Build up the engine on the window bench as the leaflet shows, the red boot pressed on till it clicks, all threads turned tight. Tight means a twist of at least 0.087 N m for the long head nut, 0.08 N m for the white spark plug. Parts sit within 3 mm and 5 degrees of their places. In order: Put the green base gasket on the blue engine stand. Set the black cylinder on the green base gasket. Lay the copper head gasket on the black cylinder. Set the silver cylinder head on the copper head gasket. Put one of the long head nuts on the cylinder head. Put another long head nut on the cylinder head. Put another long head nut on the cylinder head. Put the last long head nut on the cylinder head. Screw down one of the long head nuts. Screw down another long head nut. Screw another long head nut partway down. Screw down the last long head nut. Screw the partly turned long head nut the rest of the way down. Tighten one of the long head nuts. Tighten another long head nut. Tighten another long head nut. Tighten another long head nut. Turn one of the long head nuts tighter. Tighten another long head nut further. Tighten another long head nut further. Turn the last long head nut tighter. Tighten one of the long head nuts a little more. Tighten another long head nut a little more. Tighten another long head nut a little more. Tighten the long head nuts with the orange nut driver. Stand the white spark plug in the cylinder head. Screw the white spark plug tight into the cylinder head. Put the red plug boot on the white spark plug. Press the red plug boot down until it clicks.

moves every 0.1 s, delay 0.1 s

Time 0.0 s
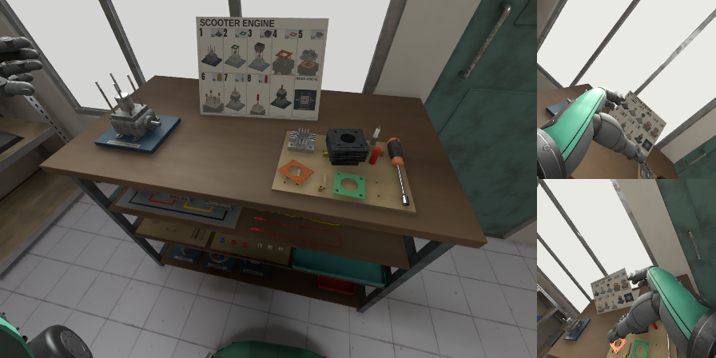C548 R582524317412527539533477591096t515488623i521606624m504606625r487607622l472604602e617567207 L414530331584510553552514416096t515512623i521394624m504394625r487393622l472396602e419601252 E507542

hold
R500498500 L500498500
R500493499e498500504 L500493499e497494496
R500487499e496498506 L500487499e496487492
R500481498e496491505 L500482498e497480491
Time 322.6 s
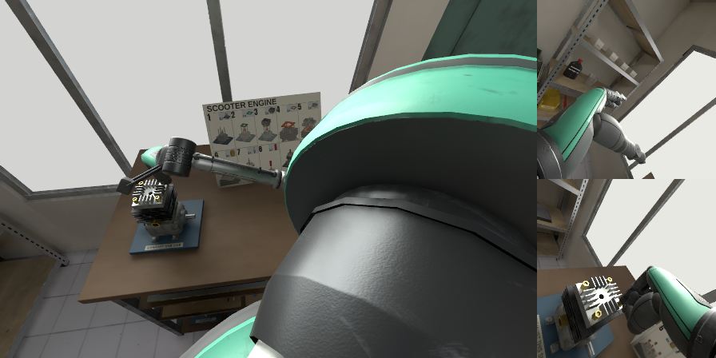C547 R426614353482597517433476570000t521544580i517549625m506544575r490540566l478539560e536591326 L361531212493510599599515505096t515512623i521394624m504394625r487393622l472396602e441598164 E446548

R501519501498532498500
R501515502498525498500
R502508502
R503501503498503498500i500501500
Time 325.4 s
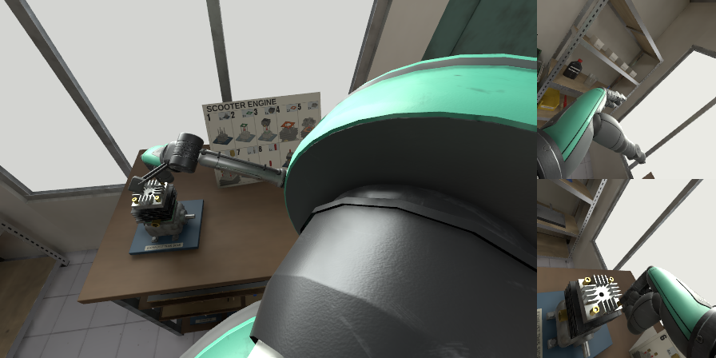C547 R426614353479597515423475558000t521544580i517548625m506544575r490540566l478539560e537591325 L361531212493510599599515505096t515512623i521394624m504394625r487393622l472396602e441598163 E446548

R500520500497521497500e483513484
R501521500497523497500
R501521500497524497500
R501521500497524497500
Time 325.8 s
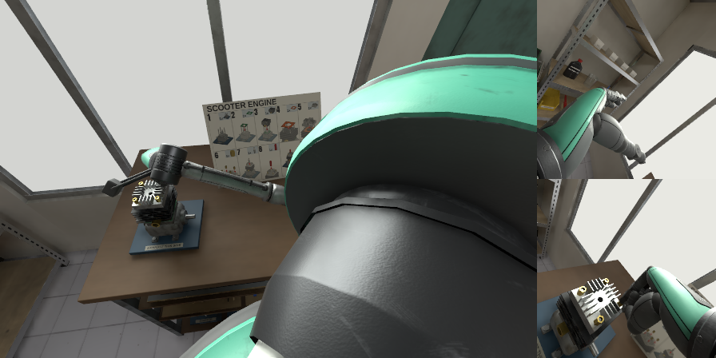C547 R426613353484597519444475579000t521544580i517549625m506544575r490540566l478539560e531596320 L361531212493510599599515505096t515512623i521394624m504394625r487393622l472396602e441598163 E446548

R501520501497522497500
R502514501498514497500
R502506502
R502500502
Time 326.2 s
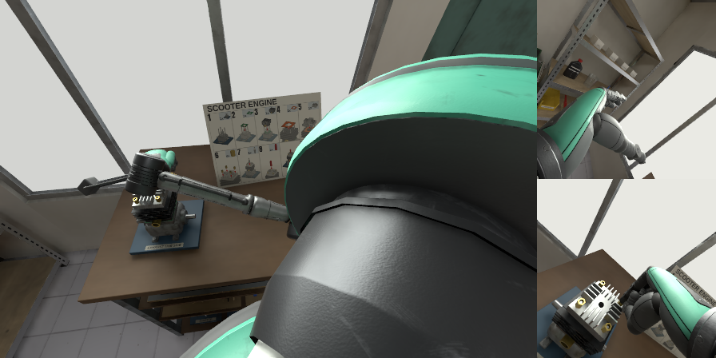C547 R426613352490597522465476590000t521544580i517549625m506544575r490540566l478539560e521599314 L361531212493510599599515505096t515512623i521394624m504394625r487393622l472396602e441598163 E446548

R503494502i500499499
R503491501
R501489500
R500492499i500499500
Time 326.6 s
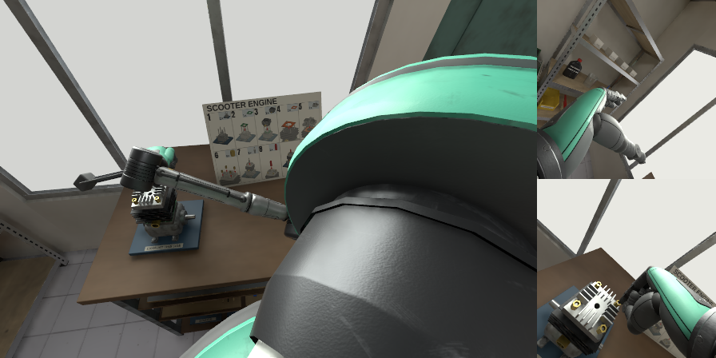C547 R427611352492597521465477591000t521544580i517547624m506544575r490540566l478539560e520598313 L361531212493510599599515505096t515512623i521394624m504394625r487393622l472396602e441598162 E446548

hold
hold
Ri500501500
hold
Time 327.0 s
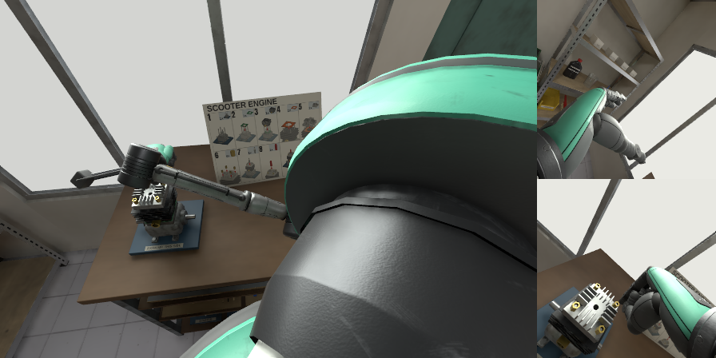C547 R427610352492597521465477591000t521544580i517546624m506544575r490540566l478539560e520598314 L361531212493510599599515505096t515512623i521394624m504394625r487393622l472396602e441598162 E446548

Ri500502501
R497498500500495500500
R490494500500487500500
R485492500500481500500
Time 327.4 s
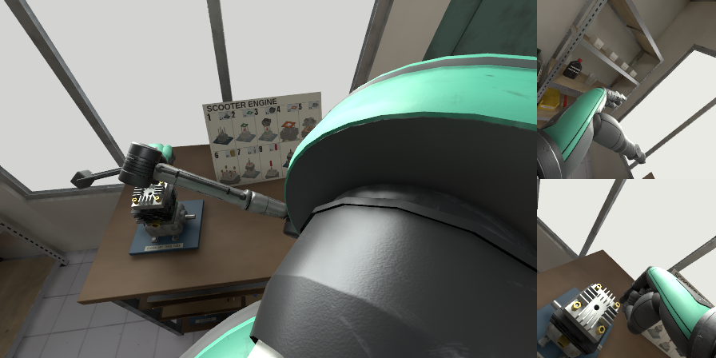C547 R425609352491597520460478589000t521544580i517549625m506544575r490540566l478539560e520598314 L361531212493510599599515505096t515512623i521394624m504394625r487393622l472396602e441598162 E446548

R484493499500479500500
R484497500500478500500
R484501500500478500500e506491515
R484504500500479500500
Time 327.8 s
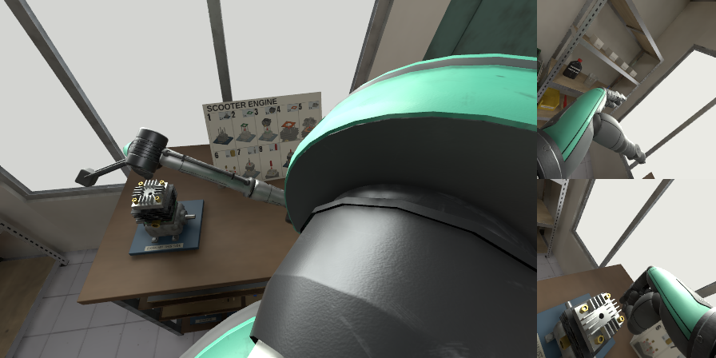C547 R418607352486598516434478572000t521544580i517548625m506544575r490540566l478539560e521595319 L361531212493510599599515505096t515512623i521394624m504394625r487393622l472396602e441598162 E446548

R484507500500479500500
R487509500500483501500
R494510500500491501500
R499510499
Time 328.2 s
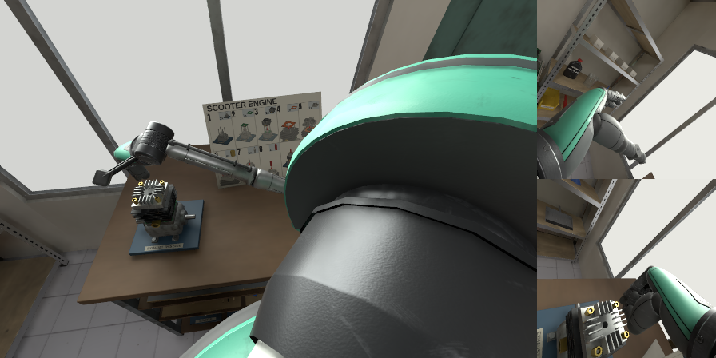C547 R412611351482598512417478552000t521544580i517548625m506544575r490540566l478539560e523592324 L361531212493510599599515505096t515512623i521394624m504394625r487393622l472396602e441598162 E446548

R501509499
R501510500
R500511500
R500515500
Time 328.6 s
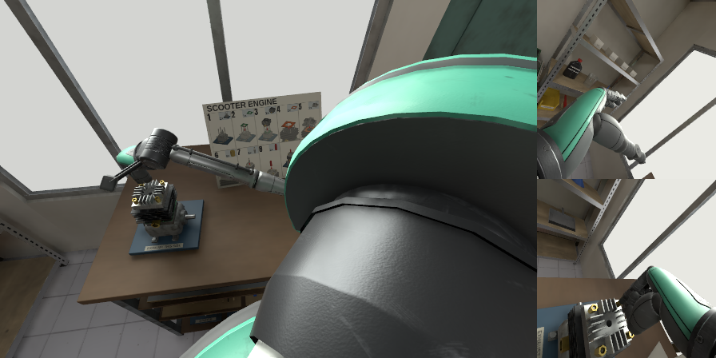C547 R412613351481597512417477551000t521544580i518547624m506544575r490540566l478539560e523592323 L361531212493510599599515505096t515512623i521394624m504394625r487393622l472396602e441598163 E446548

R500520500
R500522500498503498500i499502501
R501523500498508497500
R501523500498514497500i499503501
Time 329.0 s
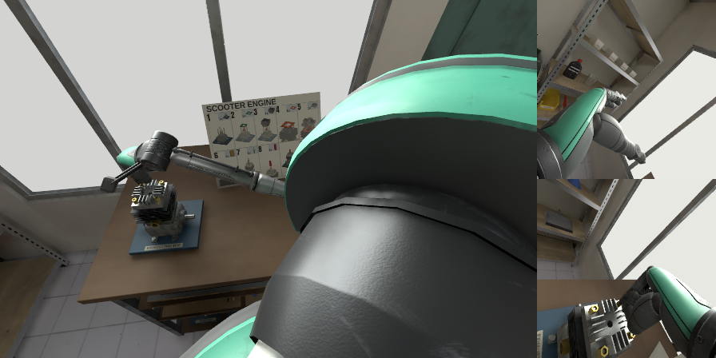C547 R411614352479597513419475554000t521544580i517546624m506544575r490540566l478539560e523593323 L361531212493510599599515505096t515512623i521394624m504394625r487393622l472396602e440598163 E446548

R500523500498520496500
R500523500497524496500
R501524500497525497500i499504501
R501524500498526497500
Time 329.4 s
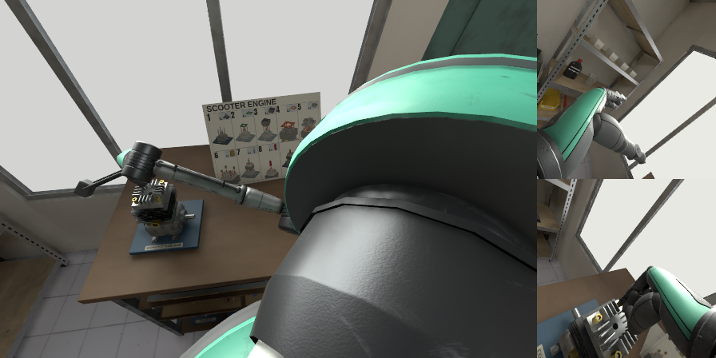C547 R411613352483597518438476575000t521544580i517547624m506544575r490540566l478539560e517596317 L361531212493510599599515505096t515512623i521394624m504394625r487393622l472396602e440598164 E446548

R501524500498526496500
R500519501497520496500i499505502
R500511502497510496500i499505502e489498497
R501504503
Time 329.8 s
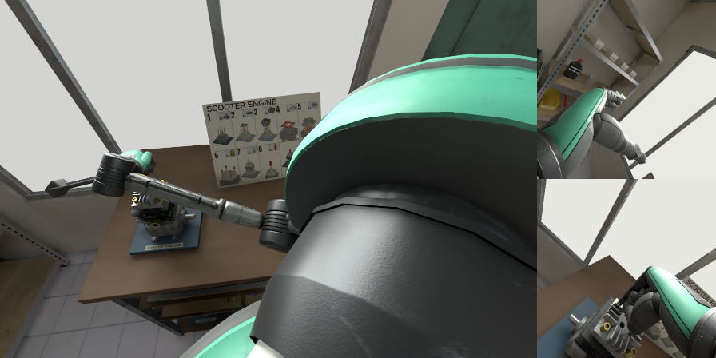C547 R412613351490597521464476590000t521544580i517548624m506544575r490540566l478539560e507598310 L361531212493510599599515505096t515512623i521394624m504394625r487393622l472396602e441598164 E446548

R501499503i499503501
R501494503499501499500
R501490501e498495507
R501490500i499500500e499495508
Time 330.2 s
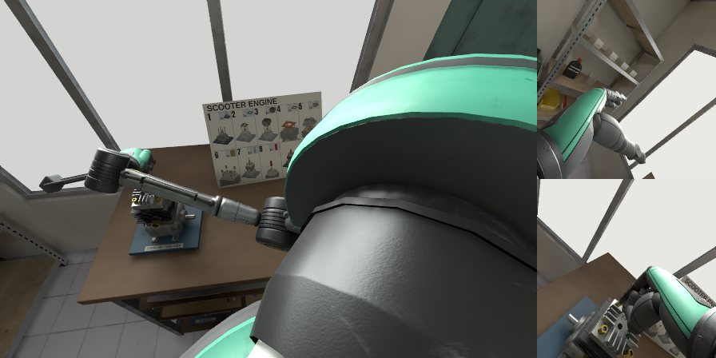C547 R412612351492598520465479591000t521544580i517550625m506544575r490540566l478539560e506597309 L361531212493510599599515505096t515512623i521394624m504394625r487393622l472396602e441598162 E446548

Ri500498499e500497504
hold
Ri500498500
Ri500499500
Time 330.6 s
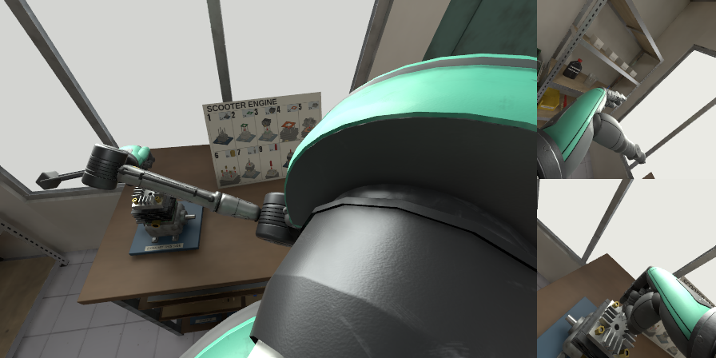C547 R413610351492598520465479591000t521544580i517548624m506544575r490540566l478539560e506596312 L361531212493510599599515505096t515512623i521394624m504394625r487393622l472396602e441598162 E446548

hold
hold
R499500500
hold
hold
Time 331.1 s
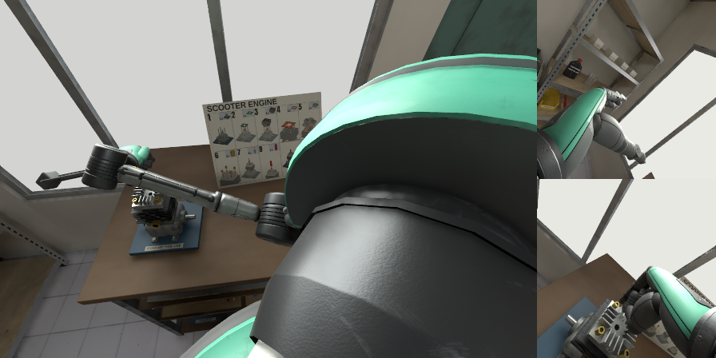C547 R412610351492598520465479591000t521544580i517548624m506544575r490540566l478539560e506596311 L361531212493510599599515505096t515512623i521394624m504394625r487393622l472396602e441598162 E446548

hold
R508495494500491500500
R516491488501482500500
R520492486501479500500
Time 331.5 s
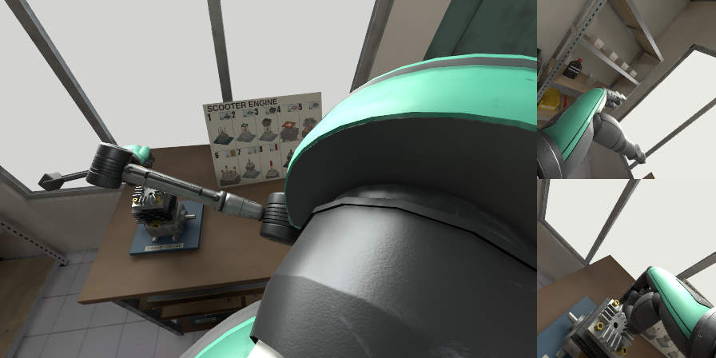C547 R415609349491598519457479588000t521544580i517548624m506544575r490540566l478539560e508596312 L361531212493510599599514505096t515512623i521394624m504394625r487393622l472396602e442598162 E446548

R520495486500478501500
R519499487500478500500
R518502487500479500500
R517506486500479500500
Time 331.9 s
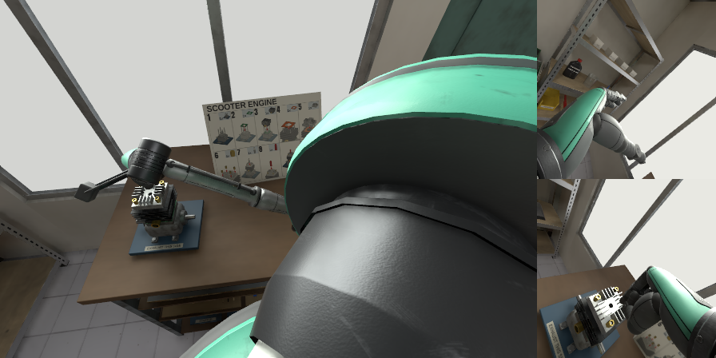C547 R422607343485598516431478569000t521544580i517548624m506544575r490540566l478539560e524597316 L361531212493510599599515505096t515512623i521394624m504394625r487393622l472396602e441598162 E446548

R516508487500480500500
R511510492500487500500e525493508
R504510497
R500510500
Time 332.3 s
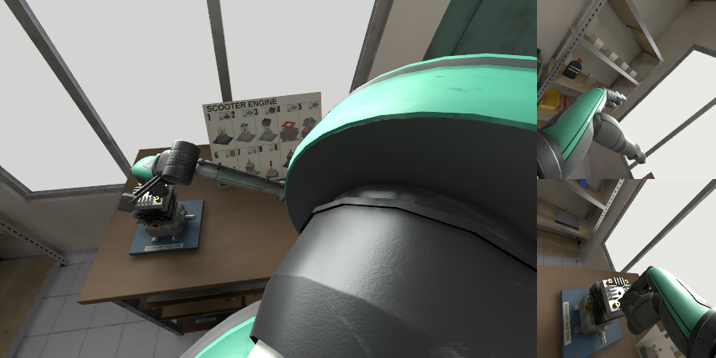C547 R428611338481598512417478551000t521544580i517548624m506544575r490540566l478539560e538595319 L361531212493510599599515505096t515512623i521394624m504394625r487393622l472396602e441598162 E446548

R499509501
R500509500
R501511500i500501500
R501515500
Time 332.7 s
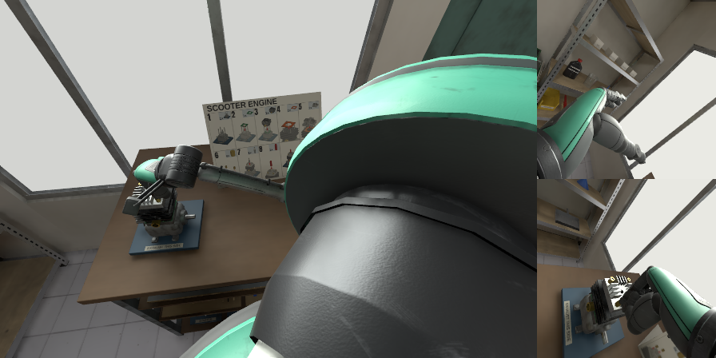C547 R428613339480597512417477551000t521544580i517547624m506544575r490540566l478539560e539595319 L361531212493510599599515505096t515512623i521394624m504394625r487393622l472396602e441598163 E446548

R500519500
R500519500499505498500
R500519499498511497500i500501500
R500519499498518497500
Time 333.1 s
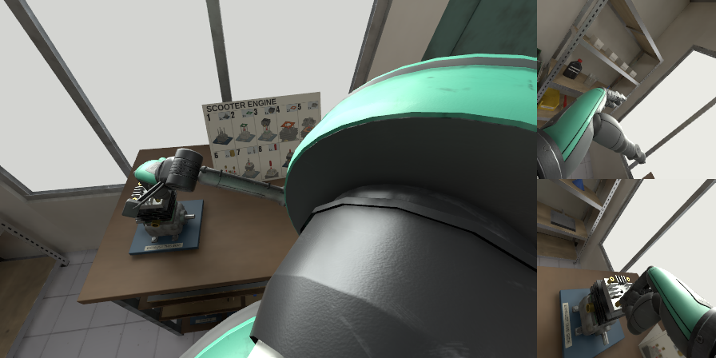C547 R427613339479597514420475555000t521544580i517546624m506544575r490540566l478539560e539596318 L361531212493510599599515505096t515512623i521394624m504394625r487393622l472396602e441598163 E446548

R500520499498523497500
R500520499498525496500
R500520499497525496500
R500521500497525497500
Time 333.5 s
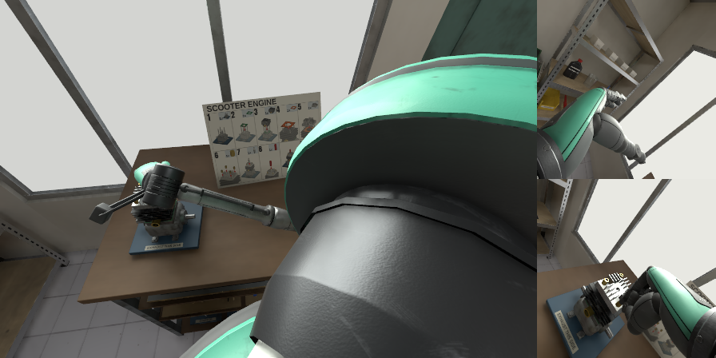C547 R427613339484597519442475578000t521544580i518546624m506544575r490540566l478539560e531601309 L361531212493510599599515505096t515512623i521394624m504394625r487393622l472396602e441598163 E446548

R500520500497524497500
R501515500498515496500
R501508501498506496500e493499499
R502502502i499502501
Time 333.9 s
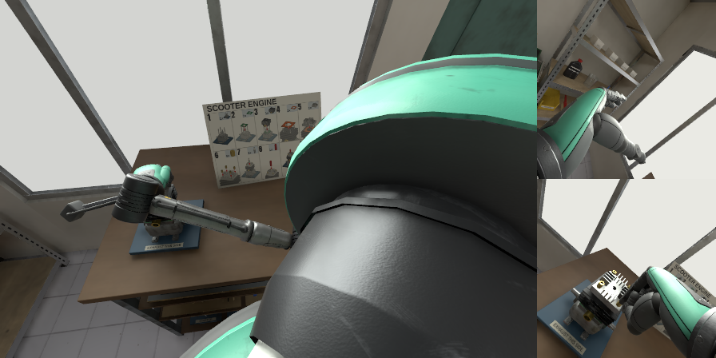C547 R427613338489597522465476590000t521544580i518546624m506544575r490540566l478539560e521603302 L361531212493510599599515505096t515512623i521394624m504394625r487393622l472396602e441598163 E446548

R502497502
R502493500i499504501
R501489500
R500492500i500501500
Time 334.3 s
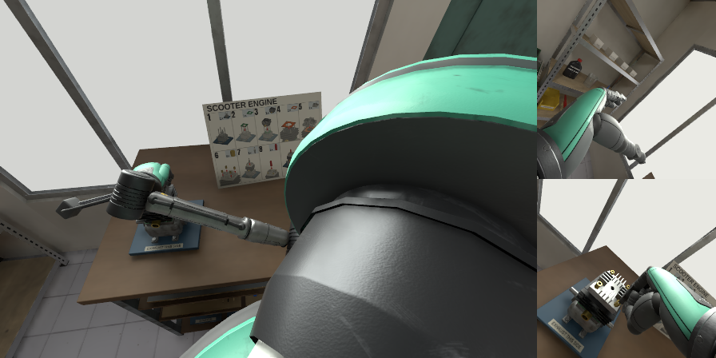C547 R428611338492598520465478591000t521544580i517547624m506544575r490540566l478539560e520603302 L361531212493510599599515505096t515512623i521394624m504394625r487393622l472396602e441598162 E446548

hold
hold
R500500500i500502501
R499499500500498500500
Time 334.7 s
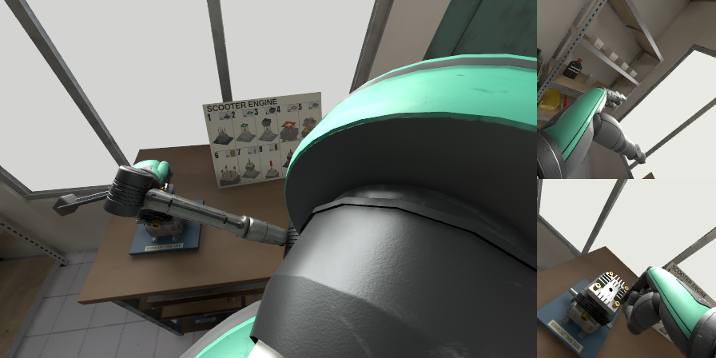C547 R428610338492598520465478591000t521544580i518546624m506544575r490540566l478539560e519603302 L361531212493510599599515505096t515512623i521394624m504394625r487393622l472396602e441598162 E446548

R494495500500491500500
R488492500500483500500
R485493500501479500500
R484496500501478500500
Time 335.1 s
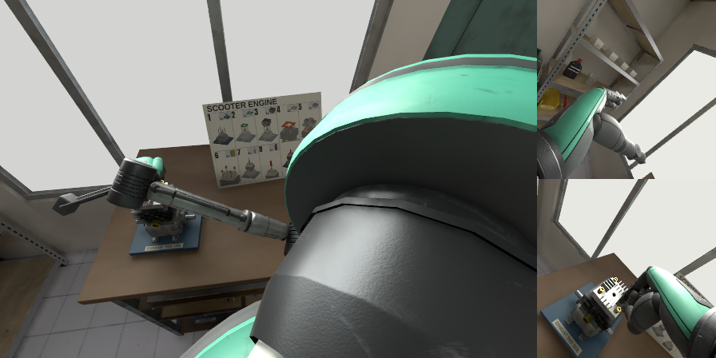C547 R424608338489598519450478584000t521544580i518548625m506544575r490540566l478539560e520602305 L361531212493510599599515505096t515512623i521394624m504394625r487393622l472396602e441598162 E446548

R484499500500479500500
R484502500500479500500
R484506500500478500500
R485508501500480501500
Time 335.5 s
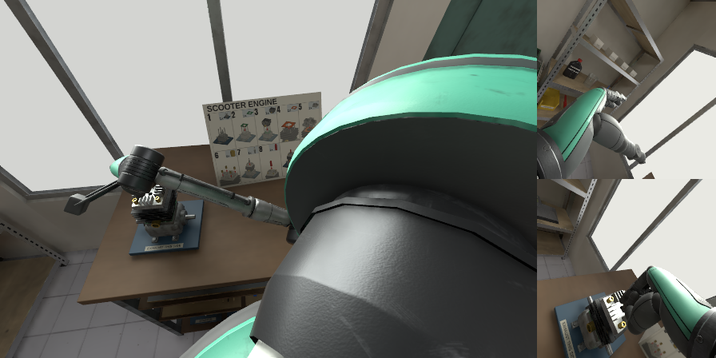C547 R417608337484598515426478563000t521544580i518548625m506544575r490540566l478539560e521600311 L361531212493510599599515505096t515512623i521394624m504394625r487393622l472396602e441598162 E446548

R491510501500487501500
R497510500
R500510499
R501509500
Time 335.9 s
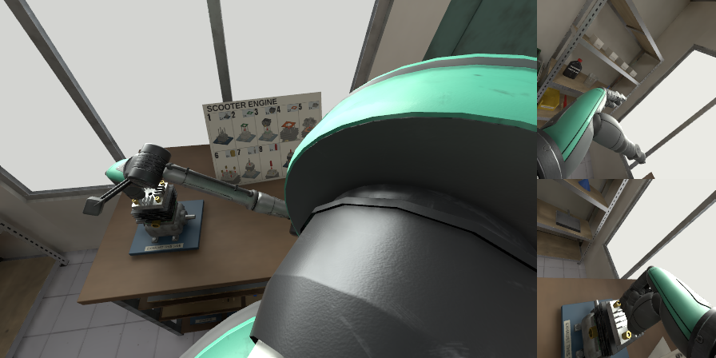C547 R414612337482598512417478551000t521544580i518548625m506544575r490540566l478539560e523598314 L361531212493510599599515505096t515512623i521394624m504394625r487393622l472396602e441598162 E446548

R501509500
R501512500
R500516500i499501500
R500520500499501498500
